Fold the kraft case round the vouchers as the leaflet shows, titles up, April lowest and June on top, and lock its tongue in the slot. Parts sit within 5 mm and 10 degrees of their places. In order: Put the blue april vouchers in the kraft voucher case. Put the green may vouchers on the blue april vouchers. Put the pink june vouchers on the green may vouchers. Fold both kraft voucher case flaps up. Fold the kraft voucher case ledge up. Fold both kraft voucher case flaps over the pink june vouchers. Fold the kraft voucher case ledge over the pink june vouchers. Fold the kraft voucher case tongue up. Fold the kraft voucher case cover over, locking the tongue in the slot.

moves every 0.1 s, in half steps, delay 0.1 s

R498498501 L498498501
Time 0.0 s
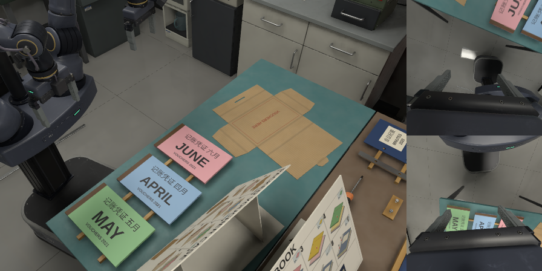C547 R397655421500600500544500590110e322580408 L447647502500600500456500410110e383580548

B502502499
B507508496
B514516491
B521525486
B528533482
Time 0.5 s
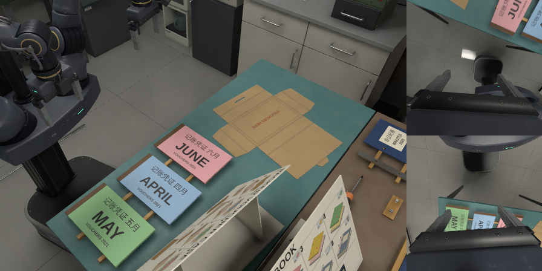C547 R401655422500600500546500589110e325580410 L452646502500600500454500411110e388580549

B534538479
R501500502 B539543476
B542547473
B545551471
B547552471
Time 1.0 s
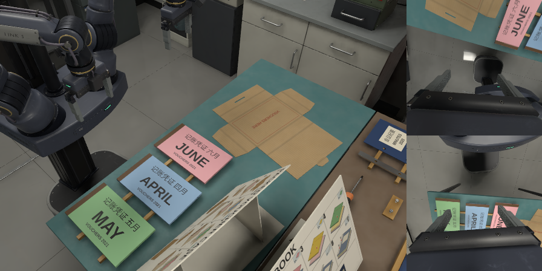C547 R423655427500600500553500585110e344580420 L480647502500600500447500415110e418580554

L498500501 B547553471
B545551472
B544550472
B540544475
B535540478
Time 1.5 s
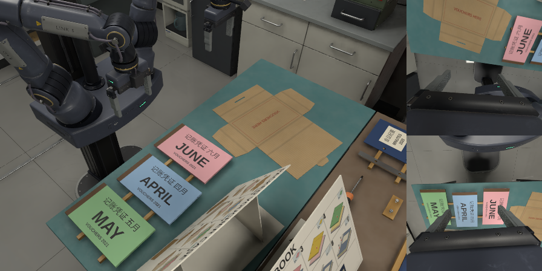C547 R450655430500600500562500579110e371580432 L514647500500600500438500421110e458580557

B529533481
B523526485
B516518490
B509511495
hold
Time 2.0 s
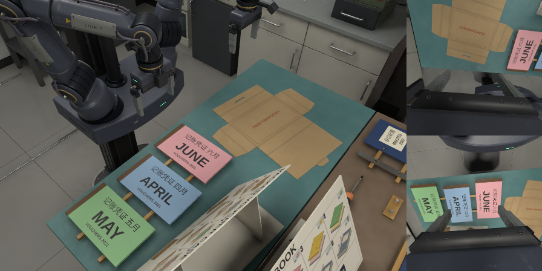C547 R465655431500600500566500575110e388580437 L533647496500600500434500425110e483580557

hold
hold
hold
hold
hold
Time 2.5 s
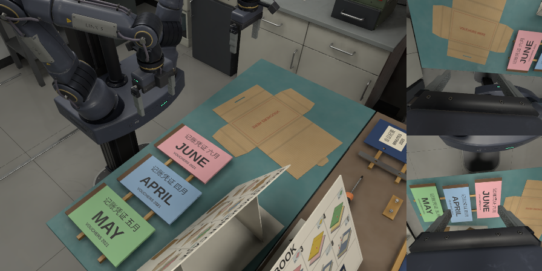C547 R464655431500600500566500575110e388580437 L533647496500600500434500425110e483580557

hold
R524524525500502500460 L518528515500502500460
R550550549500504500460 L539560530500504500460
R566566563500506500460 L552578539500506500460
R563562562500506500500 L549574538500506500500
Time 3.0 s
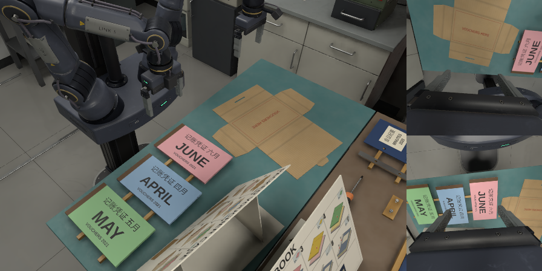C547 R471662437499600500567500574110e395580436 L538655500499600500433500426110e485580556

R562562561499506498500 L548572537499506498500
R562562561501506497460 L548574537499506498460
R563564562501506497460 L549574538499506498460
R561562559502506499460 L548572537501506497460
R561562559500506500460 L548572537502506499460
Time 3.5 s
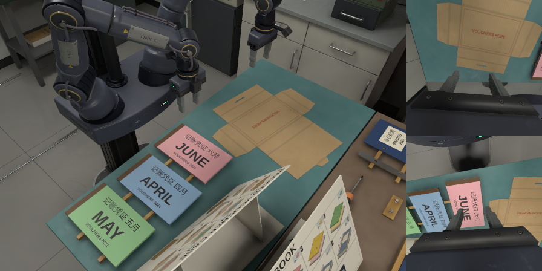C547 R489680454499600500572500570037e422585437 L552676510500600500428500430064e494583550

R564562560499506498463 L548576537500506500460
R564562560501506497500 L548574537499506498460
R561564559501506497500 L546574538499506498464
R557564557501506497500 L543574533499506498500
R555568553499506498500 L542576531502506499500
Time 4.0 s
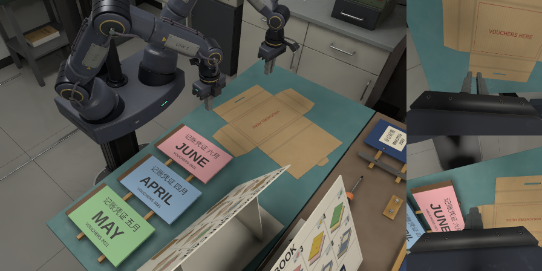C547 R504695468500600500575500566000e441592444 L564694519499600500425499434003e505588546

R545570543 L533576524
R529568529500502500500 L519568516499502498500
R513544513502502499500 L507542508
R502520503 L499518503
R497504499
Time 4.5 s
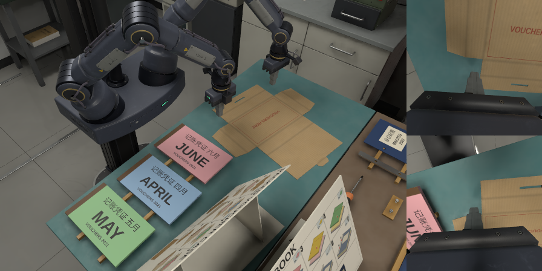C547 R513711477500600500577500564000e456604452 L570711524500600499423500436000e517597543

L497498499502500499500
L497498499
hold
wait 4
R496496500 L496496500
hold
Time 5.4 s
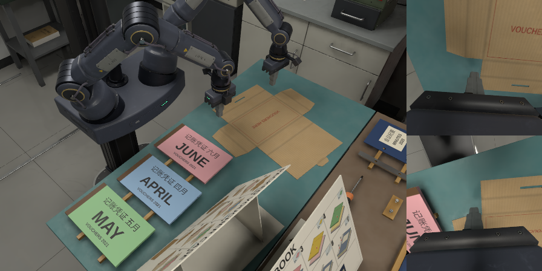C547 R513711477500600500577500564000e456604452 L570711524500600500423500436000e517597543

hold
R497500499
hold
R499504498 L499500498
R503524498 L499522494
R508544498 L501542490
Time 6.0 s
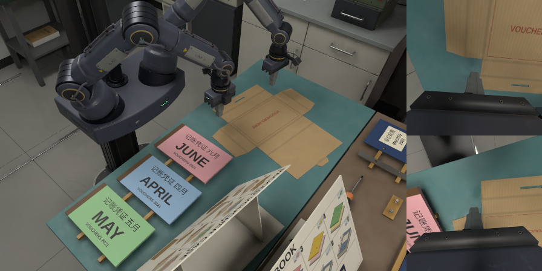C547 R513712477500600500577500564000e457605452 L570711524500600500423500436000e518598543

R507546500 L499546491498500501500
R504532502 L497532495
R506512506 L490512495
R508504509 L482502494
R503500512501498497500 L477498500500498500500
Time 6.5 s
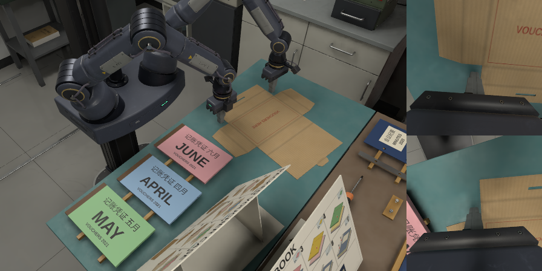C547 R515719477499600500577501564000e461609453 L570719522500600499423500436000e522602541

R494498513501492497500 L471496513500494500500
R478498513500486500500 L456494531500488500500
R470496516500484500500e493492492 L440494541501484502500
R466496518502482499500e490490492 L435496544501482502500
R470498516502482499500 L436498541500482500500
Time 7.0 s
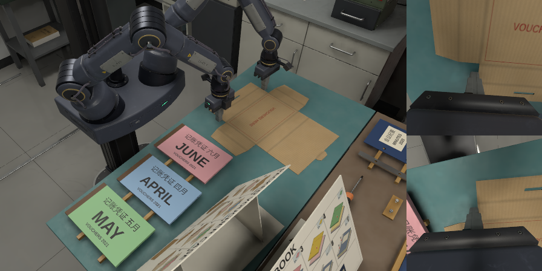C547 R512719479500600499572501569000e460608454 L561719527500600500428500431000e517597543

R476500514502484499500 L446500535500484500500
R481500511500488500500 L459500525500488500500
L475498513
R491500505 L487498506
R496500505502498499500
